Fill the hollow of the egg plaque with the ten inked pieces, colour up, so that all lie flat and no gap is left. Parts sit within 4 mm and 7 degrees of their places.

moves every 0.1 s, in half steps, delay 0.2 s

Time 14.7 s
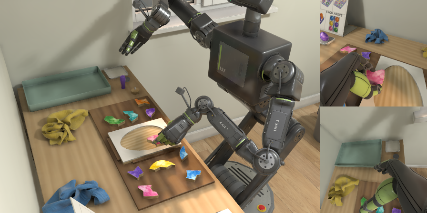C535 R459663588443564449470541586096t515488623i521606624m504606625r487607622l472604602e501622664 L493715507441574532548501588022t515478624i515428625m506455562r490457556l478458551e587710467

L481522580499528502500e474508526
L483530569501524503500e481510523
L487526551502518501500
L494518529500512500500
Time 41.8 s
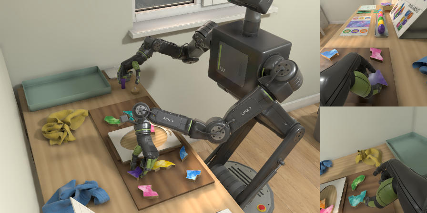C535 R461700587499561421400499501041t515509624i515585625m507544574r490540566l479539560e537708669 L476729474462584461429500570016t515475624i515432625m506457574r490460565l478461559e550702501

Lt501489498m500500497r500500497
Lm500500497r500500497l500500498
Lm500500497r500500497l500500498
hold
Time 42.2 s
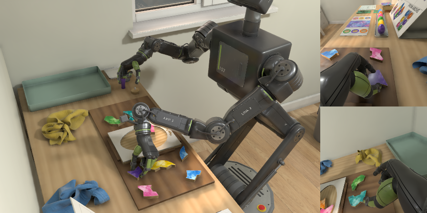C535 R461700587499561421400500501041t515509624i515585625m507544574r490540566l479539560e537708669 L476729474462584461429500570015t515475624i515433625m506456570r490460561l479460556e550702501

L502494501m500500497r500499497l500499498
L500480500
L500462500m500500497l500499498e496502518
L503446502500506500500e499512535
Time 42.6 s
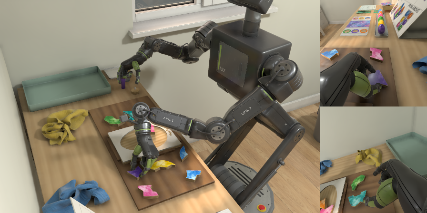C535 R461700587499561421400500501041t515509624i515585625m507544574r490540566l479539560e537708669 L476728474462584461429500570015t515475624i515433625m506456566r490459558l479459553e550702501

L506444509500516500500m500499498r499499499e506518532
L511458516499528502500e521524504
L514482523499540502500e536532468
L515494528500550500500r500498499l500499499e544528440
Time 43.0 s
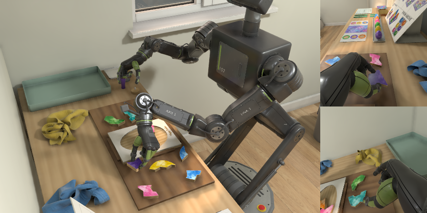C535 R461700587499561421400500501041t515509624i515585625m507544574r490540566l479539560e537708669 L476718476459584465435500576015t515475624i515433625m506456563r490459557l478459552e550704506

L515498533500556500500e547518425
L515500536500556500500e546512430
L515502536501556498500e546514446
L514500535501558498500e547516459
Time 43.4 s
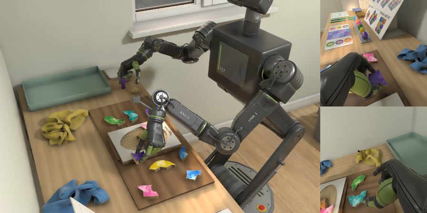C535 R461700587499561421400499501041t515509624i515585625m507544574r490540566l479539560e537708669 L479716483448584482467500594016t515475624i515433625m506455563r490457556l478458551e559710495

L512498534500558500500e547514463
L513500532500556500500e545510462
L511500531500556500500e542506463
L510498532502558501500e541508472
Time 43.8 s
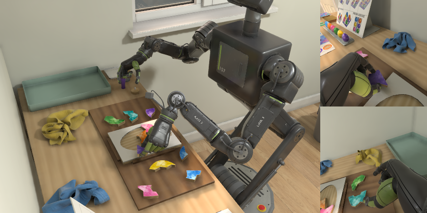C535 R461700587499561421400499501041t515509624i515585625m507544574r490540566l479539560e537708669 L481717491446584504509501600016t515475624i515433625m506455563r490457556l478458551e569713485

L509498534502556501500e538506477
L509502534502556501500
L509504531500556500500
L508510529500552500500
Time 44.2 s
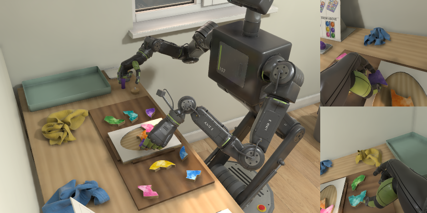C535 R461700587499561421400499501041t515509624i515585625m507544574r490540566l479539560e537708669 L483717500453584526550501587016t515475624i515433625m506455563r490457556l478458551e578714479

L507514526502546501500
L506514520502534501500
L504508512502520501500
L502504504500510500500
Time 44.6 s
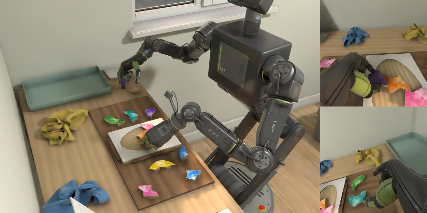C535 R461700587499561421400499501041t515509624i515585625m507544574r490540566l479539560e537708669 L485720506465584542578501563016t515475624i515433625m506455563r490457556l478458551e584713473

hold
L501498498
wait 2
L501502498502500501500
L501506498502502501500
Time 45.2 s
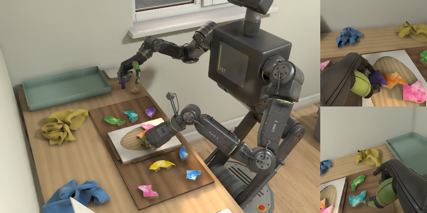C535 R461700587499561421400500501041t515509624i515585625m507544574r490540566l479539560e537708669 L485721508468584544582501558016t515475624i515433625m506455563r490457556l478458551e585712471

L502508497
L501508498
L502508501
L501510503
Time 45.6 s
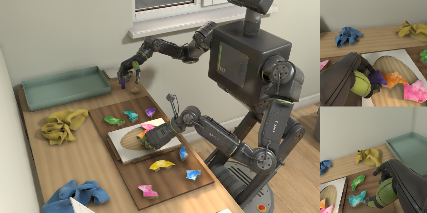C535 R461700587499561421400500501041t515509624i515585625m507544574r490540566l479539560e537708669 L485722507468584545582501557016t515475624i515433625m506455563r490457556l478458551e586713471

L502510501t500489497
L501508498
L502506497
L502504497
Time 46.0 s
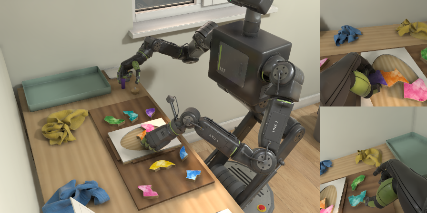C535 R461700587499561421400500501041t515509624i515585625m507544574r490540566l479539560e537708669 L485725508468584545582501557015t515475624i515433625m506455563r490457556l478458551e587714472

L501502498
Lt500492498i501508498
Lt500497500i501503500
Lt500501500i500499500
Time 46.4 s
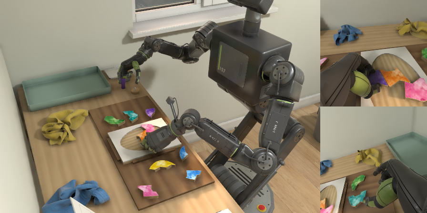C535 R461700587499561421400499501041t515509624i515585625m507544574r490540566l479539560e537708669 L485726508468584545582501557016t515475624i515433625m506455563r490457556l478458551e587714472

Lt500503500i500497500
Lt500504500i500496500
hold
Li500497500m500501504r500502504l501502502
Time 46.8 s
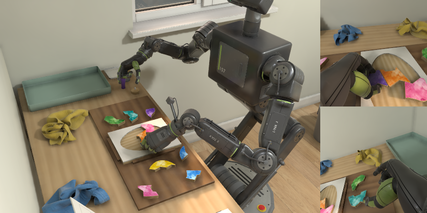C535 R461700587499561421400499501041t515509624i515585625m507544574r490540566l479539560e537708669 L485726508468584545582501557019t514477624i515430625m506455563r490457556l478458551e587714472

Lm500500506r500501503l500501502
Lm500500506r500502507l500501504
Li500499500m500500506r500500504l500501503
Lm500501505r500500504l501502505
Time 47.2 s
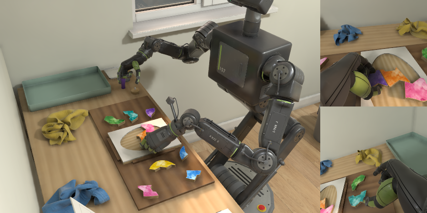C535 R461700587499561421400499501041t515509624i515585625m507544574r490540566l479539560e537708669 L485726508468584545582501557023t514479624i515427625m506456568r490458559l478459553e587714472

Lr500500502l501501504
Lm500500502r500500502l501501503
Ll500500502
Lr500501501l500500501
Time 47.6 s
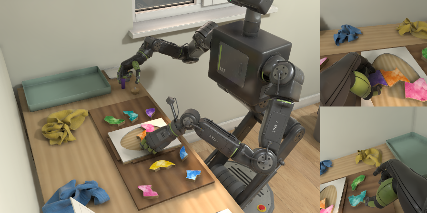C535 R461700587499561421400499501041t515509624i515585625m507544574r490540566l479539560e537708669 L485726508468584545582501557023t514479624i515426625m506457574r490459564l479461558e587714472

L501496498r500501501
L501482498
L502462497t500507500i500494500r500500501e486484489
L502448489500494500500t500510500i500491500e482480487
L503448473500486500500t501509500e484482488
L503462450500474500500
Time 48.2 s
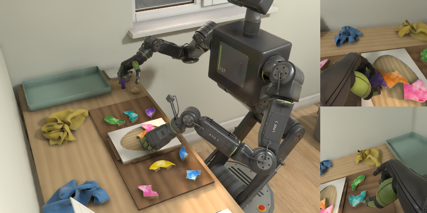C535 R461700587499561421400499501041t515509624i515585625m507544574r490540566l479539560e537708669 L485722508468584545582501557026t514481624i515425625m507457574r490460566l479461559e586712471

L502482428500462500500
L502494414500452500500
L503498405500448500500
L502498402500446500500
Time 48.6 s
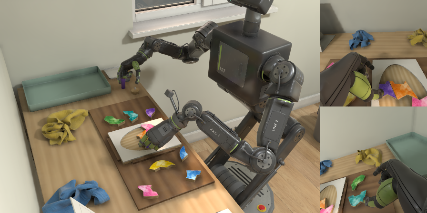C535 R461700587499561421400500501041t515509624i515585625m507544574r490540566l479539560e537708669 L485714498461584538570501571038t515490624i515417625m506457574r490460566l479461559e584710469

L502502402500446500500
L501508404500446500500e490496501
L500516406498446499500e486494500
L499528412498450499500
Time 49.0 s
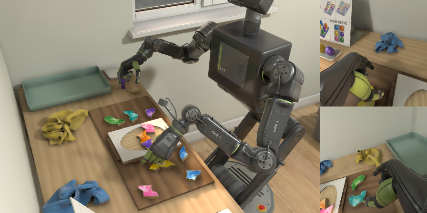C535 R461700587499561421400499501041t515509624i515585625m507544574r490540566l479539560e537708669 L485714476449583520537500593038t515490624i515417625m506457574r490460566l479461559e584711470

L499536422500456500500
L500532443500468500500
L501522465500480500500
L501508484499490502500
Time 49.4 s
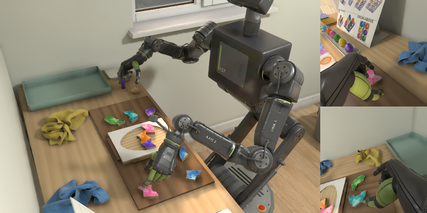C535 R461700587499561421400500501041t515509624i515585625m507544574r490540566l479539560e537708669 L485720457445584501501500600038t515490624i515417625m506457574r490460566l479461559e581710471

L503502495
hold
L503498499
L501498498
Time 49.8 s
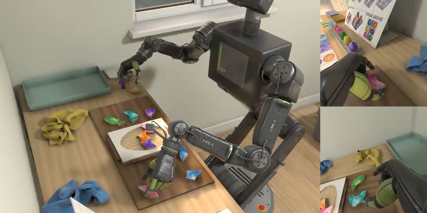C535 R461700587499561421400500501041t515509624i515585625m507544574r490540566l479539560e537708669 L485723452445583495491500600038t515490624i515417625m506457574r490460566l479461559e580711472

L501502498
L503510499
L503518499
L501522498500502500500t500494500i500505500
L501520498
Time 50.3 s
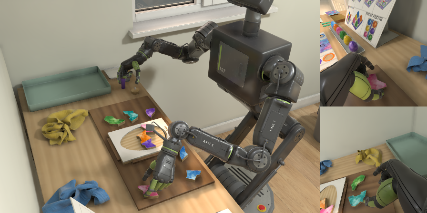C535 R461700587499561421400500501041t515509624i515585625m507544574r490540566l479539560e537708669 L485724452445583495492500600038t515490624i515417625m506457574r490460566l479461559e581711473

L503514499t500494500i500505500
L503506499t500496500i500505500
Lt500501500i500502500
Lt500497500i501504500r500500499
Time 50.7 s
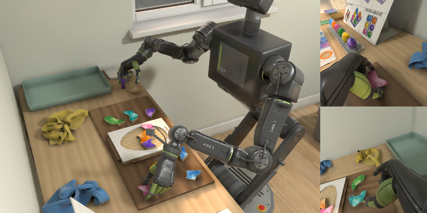C535 R461700587499561421400500501041t515509624i515585625m507544574r490540566l479539560e537708669 L485728451445584496492500600031t515485624i515422625m506457574r490460566l479461559e582713473

Lt500492499i501508499m500500497r500500497l500500498
Lt500488498i501511498l501500497
Lm500500497r500500497
Lt501487498i501512498m500500497r500500497l501499497
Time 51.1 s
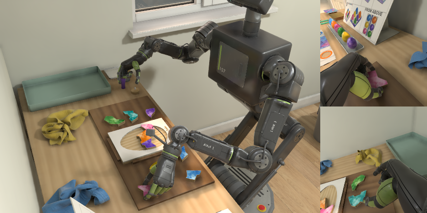C535 R461700587499561421400500501041t515509624i515585625m507544574r490540566l479539560e537708669 L485729451445584496492500600029t515484624i515424626m507457573r490460565l478461559e582713473

Lm500500497r500500497
Lm500500497r500500497l500500498
Lm500500497r500500497l500500498
L501494498
L503478499m500500497r500499498l500499498
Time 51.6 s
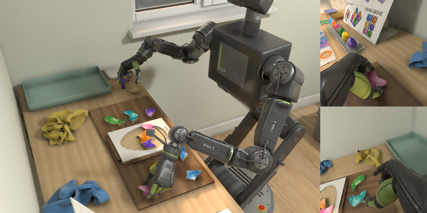C535 R461700587499561421400500501041t515509624i515585625m507544574r490540566l479539560e537708669 L485729451445584496492500600028t515483624i515424625m507456568r490460560l479460555e582713473

L502460501
L498446511e482482491
L496442526m500499498r500499498l500499499e474480496
L490456550500502500500e470490510
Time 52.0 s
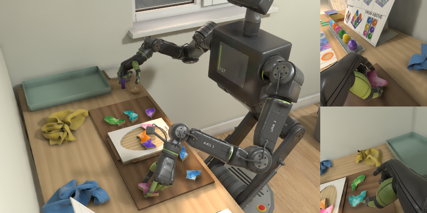C535 R461700587499561421400500501041t515509624i515585625m507544574r490540566l479539560e537708669 L485724452445583496492500600028t515483624i515424625m507456565r490459558l479459552e581712473

L486478571500504500500
L483492588r499499499
L482498597500504500500
L480500600e460504546
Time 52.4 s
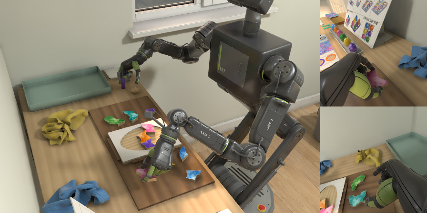C535 R461700587499561421400500501041t515509624i515585625m507544574r490540566l479539560e537708669 L482716462445584496494500600029t515483624i515424625m507455563r490458556l478458551e575710475

L480500600500504500500
L481502599500504500500
L481508599500504500500
L480516592500504500500e469498549
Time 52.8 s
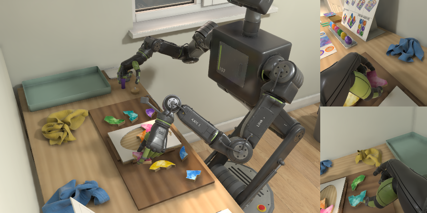C535 R461700587499561421400500501041t515509624i515585625m507544574r490540566l479539560e537708669 L478716483445584497496501600029t515483624i515424625m507455563r490458556l478458551e567711485

L484520582500504500500e471486527
L490516557e477480507
L495512535e482482498
L499506513e489490498
